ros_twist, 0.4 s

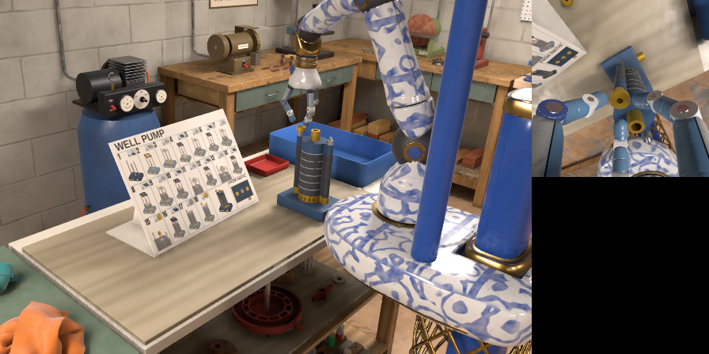R 466 -108 283, 0 1 -100, -86 -51 0, 35, tips 0 -26 146, 21 13 146, -21 13 146. Base. Camera -424 1081 737, 60 -70 -40, -75 -66 4

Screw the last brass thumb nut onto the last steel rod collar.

twist: {linear: {x: 0.056, y: -0.055, z: 0.003}, angular: {x: 0.00, y: 0.00, z: 0.85}}
gripper: {position: 0.038}
thumb: {thumb_x: 0.000, thumb_y: 0.000, thumb_z: 0.000}
index: {index_x: 0.000, index_y: 0.000, index_z: 0.000}
middle: {middle_x: 0.000, middle_y: 0.000, middle_z: 0.000}
cmd_vel: {linear: {x: 0.000, y: 0.000}, angular: {z: 0.000}}
